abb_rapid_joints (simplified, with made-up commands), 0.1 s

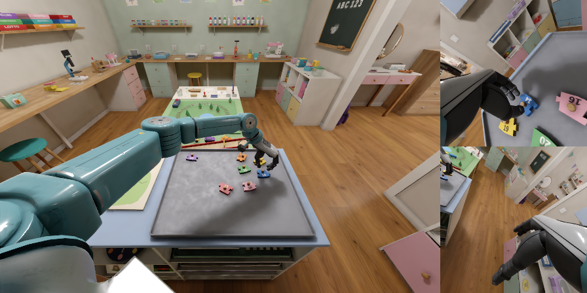R joints 88 122 -43 121 111 -78 8, 311 -481 352, 0 0 -100, 100 0 0, 96, tips 15 -12 123, 21 106 124, 4 106 125. L joints 88 22 -86 58 105 -53 -44, 633 85 58, 0 0 -100, -34 94 0, 23, tips 15 -28 124, 24 -66 125, 7 -66 125. Torso joints 226. Base. Head 29 41. Camera 176 42 529, 66 37 -65, 49 -87 0
T_ROB_R: MoveAbsJ [87.5,121.8,-43.2,121.4,111.3,-78.0,7.9], v10, fine, tool0;
T_ROB_R: g_MoveTo 96.0;
T_ROB_R: Set_thumb [15.0,-12.0,123.1];
T_ROB_R: Set_index [21.2,105.6,124.3];
T_ROB_R: Set_middle [4.0,106.3,125.3];
T_ROB_L: MoveAbsJ [87.6,22.1,-85.9,57.9,104.8,-53.3,-44.2], v10, fine, tool0;
T_ROB_L: g_MoveTo 22.6;
T_ROB_L: Set_thumb [14.9,-28.1,124.2];
T_ROB_L: Set_index [24.1,-65.6,125.0];
T_ROB_L: Set_middle [6.5,-65.8,125.2];
Set_torso [226.4];
Set_base [0.0,0.0,0.0];
Set_head [29.5,40.7];

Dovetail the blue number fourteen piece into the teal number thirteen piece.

T_ROB_L: MoveAbsJ [87.5,22.1,-85.8,57.9,104.8,-53.2,-44.3], v10, fine, tool0;
T_ROB_L: g_MoveTo 22.5;
T_ROB_L: Set_thumb [15.0,-27.9,124.3];
T_ROB_L: Set_index [24.0,-65.7,125.0];
T_ROB_L: Set_middle [6.5,-65.3,125.2];
Set_base [0.0,0.2,0.0];
